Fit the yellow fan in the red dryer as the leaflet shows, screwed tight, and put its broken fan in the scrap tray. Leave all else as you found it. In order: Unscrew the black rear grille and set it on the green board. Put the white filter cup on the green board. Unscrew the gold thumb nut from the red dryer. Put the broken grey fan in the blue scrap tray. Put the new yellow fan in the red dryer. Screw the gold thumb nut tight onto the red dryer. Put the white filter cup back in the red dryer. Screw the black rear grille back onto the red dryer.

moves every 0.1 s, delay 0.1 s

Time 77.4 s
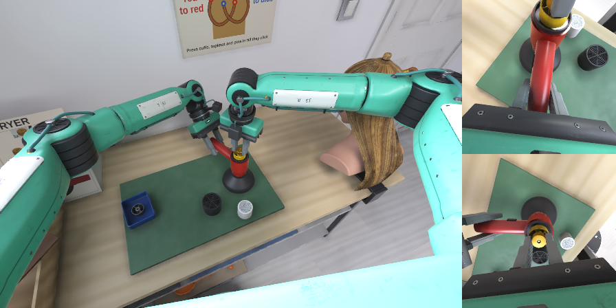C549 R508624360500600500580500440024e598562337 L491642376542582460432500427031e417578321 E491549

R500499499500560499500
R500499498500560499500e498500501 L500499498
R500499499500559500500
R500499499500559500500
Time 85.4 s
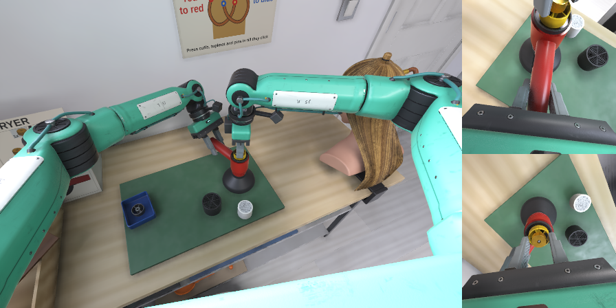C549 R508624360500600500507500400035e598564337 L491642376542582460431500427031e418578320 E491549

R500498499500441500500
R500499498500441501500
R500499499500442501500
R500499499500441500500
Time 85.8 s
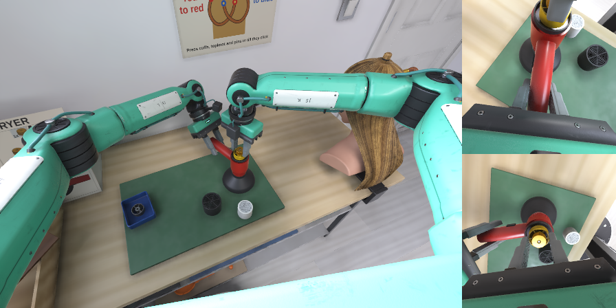C549 R508624360500600500582500443035e598562337 L491642376542582460431500427031e418578320 E491549

R499499499501441500500
R499499499501441501500e497497501
R500499499500441500500
R500499499500445500500
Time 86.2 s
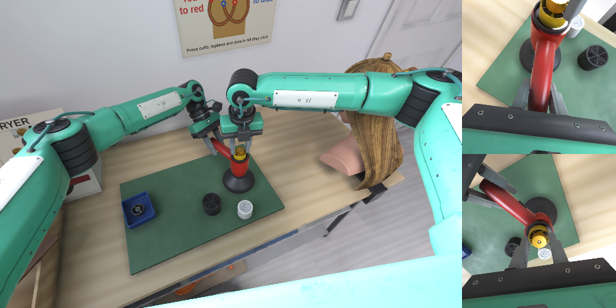C549 R508624360500600500596500528035e598562337 L491642376542582460431500427031e418579320 E491549

R499499498500466500500
R500499499500488500500
R500499499
hold
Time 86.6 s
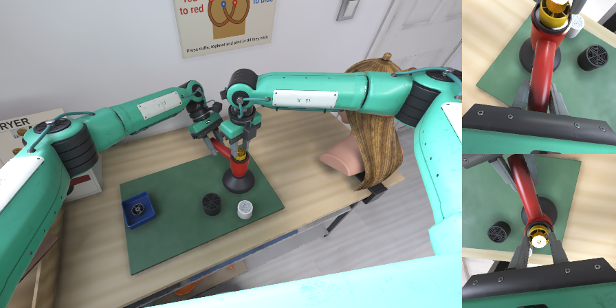C549 R508625360500600500577500564035e598561337 L491642376542582460431500427031e418579320 E491549

R499499499500504500481
R499499499500524500500
R500499499500546500500
R500499498500556499500e497502501
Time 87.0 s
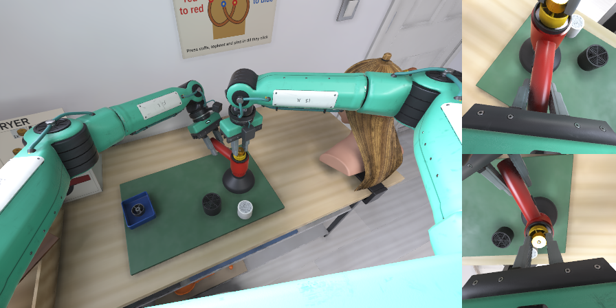C549 R508625360500600500590501544024e598562337 L491642376542582460431500427031e418579320 E491549

R500499498500558499500
R500499498500558499500
R499499499500558500500
R499499499500557499500e497502501
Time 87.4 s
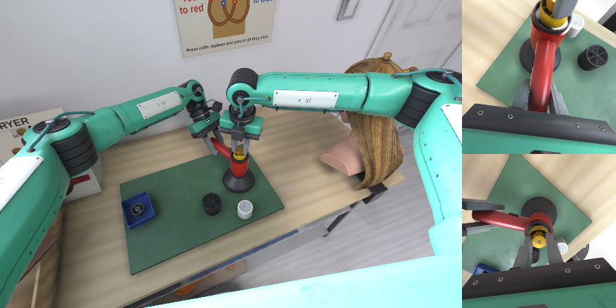C549 R508624360500600500592500460024e598562337 L491642376542582460431500427031e417578320 E491549

R499499499500558499500
R499499499500557500500
R499499499500555500500
R499499499500541500500e497501501
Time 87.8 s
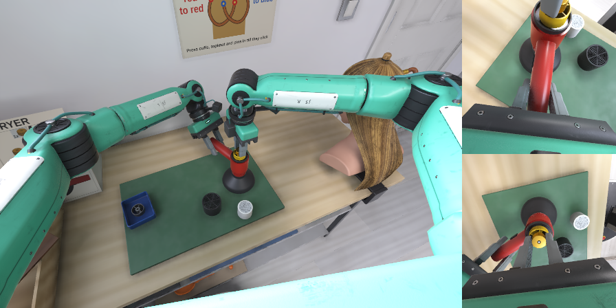C549 R508624360500600500529500404024e598563337 L491642376542582460431500427031e418578320 E491549

R499499499500528500500
R499499499500521500500
R499499499500519500500
R499499499500519500500
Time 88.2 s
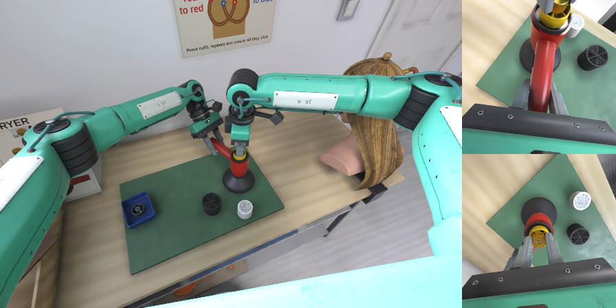C549 R508624360500600500487500401024e598564337 L491642376542582460431500427031e418578320 E491549

R499499499499522500500
R499499499499535500500
R499499499500549500500
R499499499500556500500e497500501
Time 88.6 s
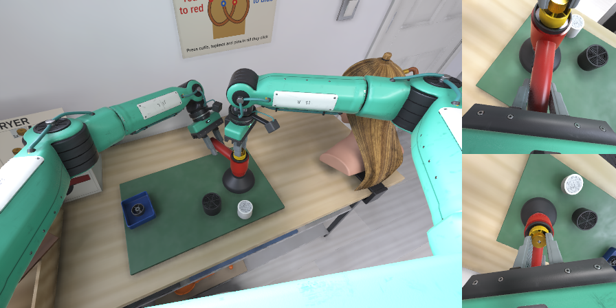C549 R508624360500600500445500416024e598564337 L491642376542582460431500427031e418578321 E491549

R499499499500558500500
R499499499500558499500
R499499500500558499500
R499499500500559499500
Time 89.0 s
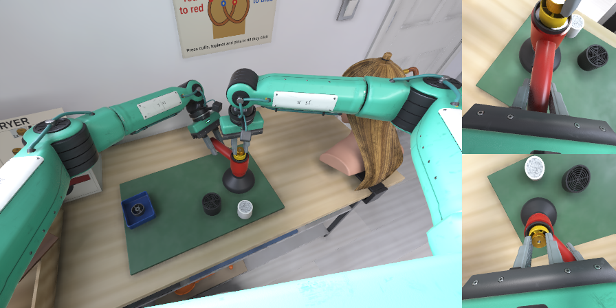C549 R508624360500600500401500487024e598565337 L491642376542582460431500427031e417578320 E491549

R500499499500556500500 L499499498501500500500
R500499499500479500500 L499499498500500500500
L499499499
hold
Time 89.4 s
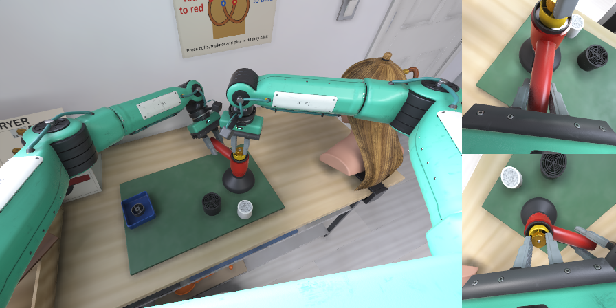C549 R508624360500600500401500514024e598567337 L491642376542582460432500427031e417578320 E491549

hold
hold
R499499498500515500500
R499499498500530500500
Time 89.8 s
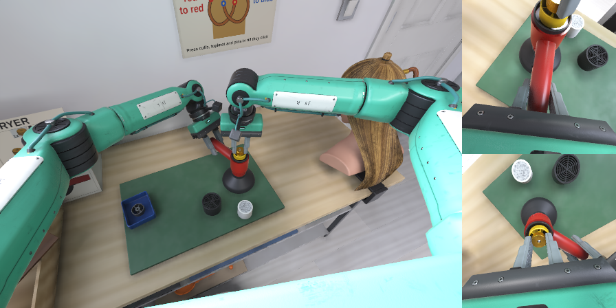C549 R508624360500600500400500505024e598566337 L491642376542582460431500427031e417578320 E491549

R500499499500535500500
R500499499500533499500e497501501
R500499499500520499500
hold
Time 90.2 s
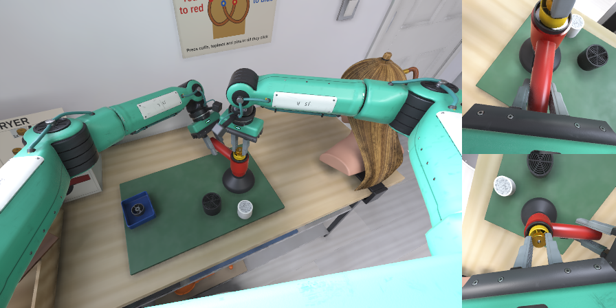C549 R508624360500600500414500550023e598567337 L491642376542582460431500427031e418578321 E491549

hold
hold
hold
R500499499500516499500
R500499499500531499500
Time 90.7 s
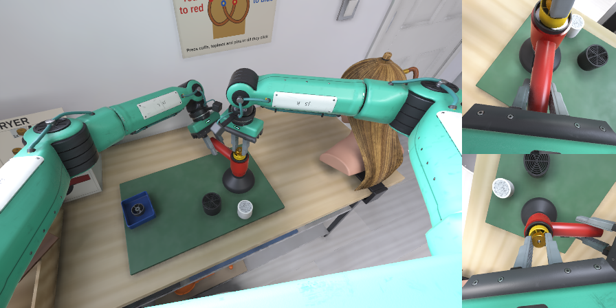C549 R508624360500600500416500554023e598567337 L491642376542582460431500427031e418578321 E491549

R500499499500536500500
R500499499500534500500
R500499499500522499500
R500499499500509499500
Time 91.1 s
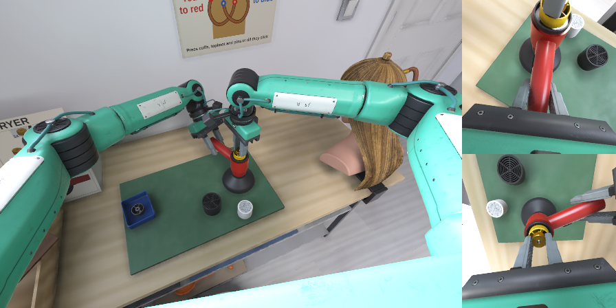C549 R508624360500600500451500587023e598568337 L491642376541582460431500428031e418578321 E491549

hold
hold
R499499499500501500517
hold
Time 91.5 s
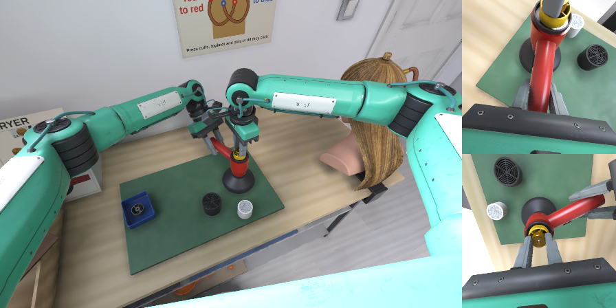C549 R508624360500600500454500589023e598568337 L491642376541582460431500428031e418578321 E491549

hold
hold
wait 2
R500497499
R500493499
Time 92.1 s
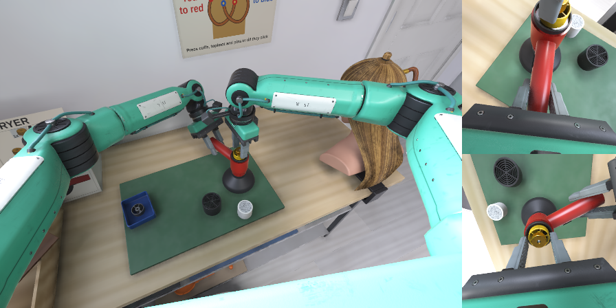C549 R508624360500600500454500589040e598568337 L491642376542582460431500427031e418578321 E491549

R500487497500497500500
R501482489500482500500e503489500
R502481479500465500524e506487499
R503490470500454500500
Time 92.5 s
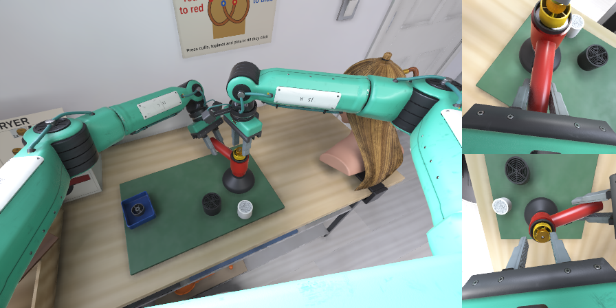C549 R508618357500600500439500579040e598566337 L491642376542582460431500427031e418578320 E491549

R505501463500449500500
R505510462500449500500
R504517465500449500500
R503524469500448500500e504511497
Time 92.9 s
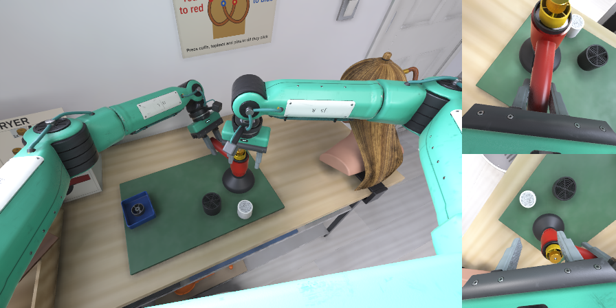C549 R510620342500600501401500515064e602565335 L491642376542582460431500427031e417578321 E491549

R503529472500448500500e503511497
R503533477499448500500e501511498
R502535482499448500500
R501536487500449501500
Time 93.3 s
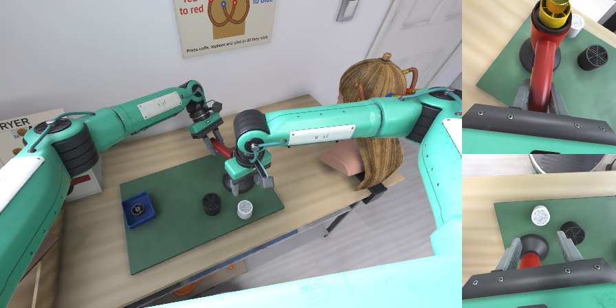C549 R512634332500600500420500441064e604569334 L491642376542582460431500427031e418578321 E491549

R500535491500451501500
R500530494500458500500
R500524497500468500500e496505501
R500513499500482500500
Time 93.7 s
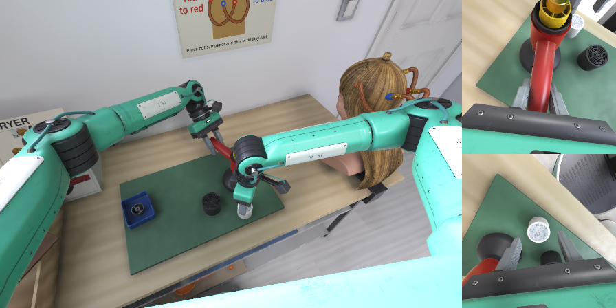C549 R512648328500600500475500403064e603575334 L491642376542582460431500427031e418578321 E491549

hold
hold
hold
hold
R499508499
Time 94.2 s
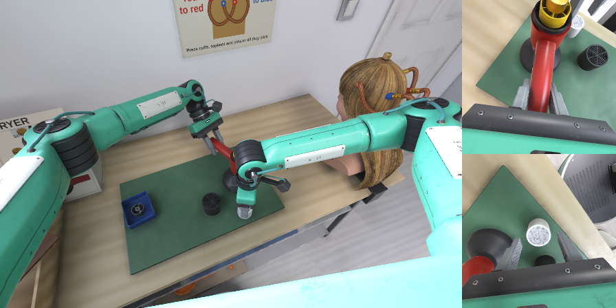C549 R512650328500600500485500401064e602575334 L491642376542582460431500427031e418578321 E491549

R499517500
R499520500501500501500
R499516500501500501491
R499509499
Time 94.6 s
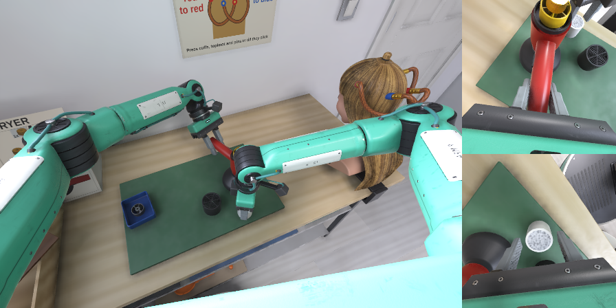C549 R512656329500600500485500401064e602579333 L491642376542582460431500427031e418578321 E491549

R499504499
hold
hold
R500499499500500500487
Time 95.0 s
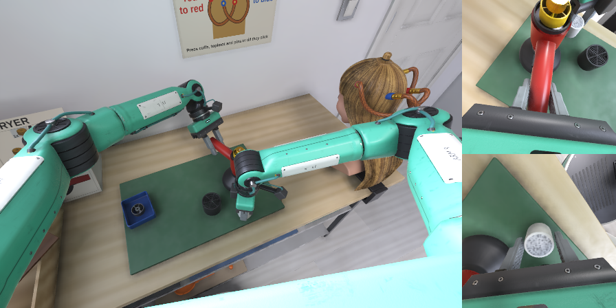C549 R512659329500600500485500401055e601580333 L491642376542582460431500427031e418578321 E491549

hold
hold
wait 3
R499497499
R499488499500499500500
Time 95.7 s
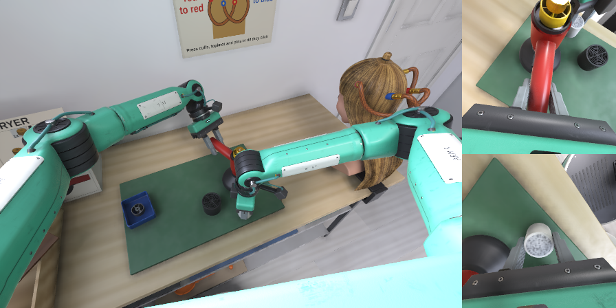C549 R512659329500600500485500401047e601580333 L491642376542582460431500427031e418578321 E491549

R500477499500497500500
R500466500500495500500
R500457501500493499500e503475504
R499450502500492499500e501468505
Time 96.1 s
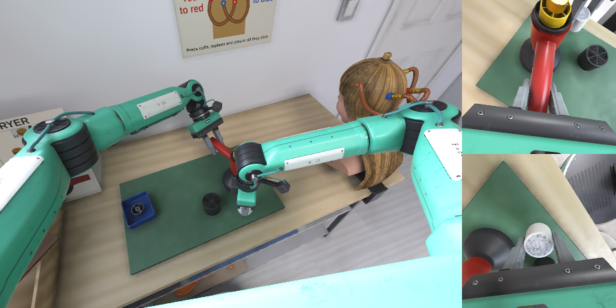C549 R512650329499600500489500401047e603576334 L491642376542582460431500427031e418578321 E491549

R499446503500491500500
R499445506500491500500
R498446509500491500500
R497447514500491499500
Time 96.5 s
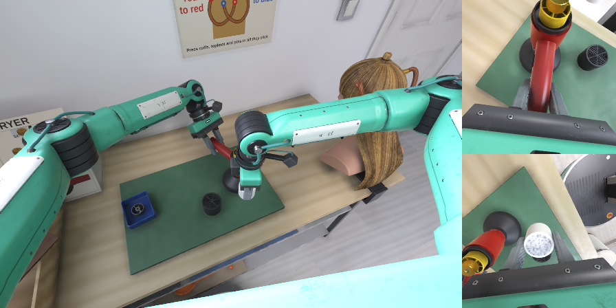C549 R512628331499600501502501400047e604562335 L491642376542582460431500427031e418578321 E491549

R497451520500491499500
R495459529500491500500
R494471538500491500500e491486503
R494493544500491500500e490496504
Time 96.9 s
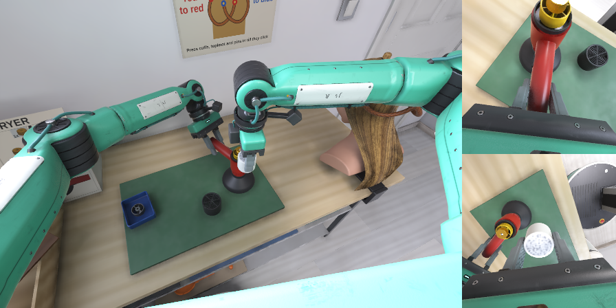C549 R511607340500600500515501401047e603552335 L491642376542582460431500427031e418578321 E491549

R494515543500492500500
R495527533501492500500
R496530521501493500500
R498527509
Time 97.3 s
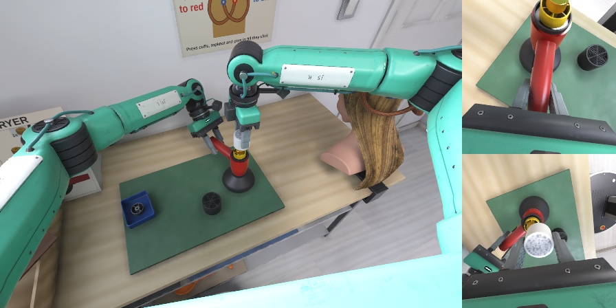C549 R508609357500600499528500404047e599552337 L491641376542582460431500427031e417578320 E491549

R500519501
R500509499
hold
hold
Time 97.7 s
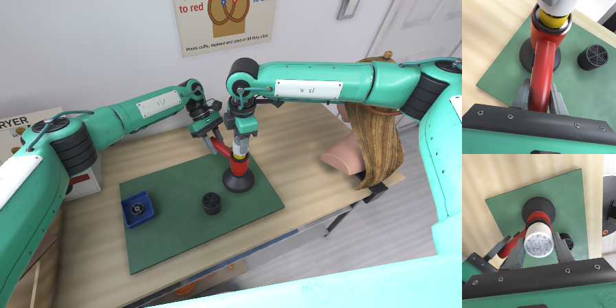C549 R508618360500600500531500405047e598557337 L491641376542582460431500427031e417578321 E491549

R499500498
R499501498
R499501498
R499502499
R499503499
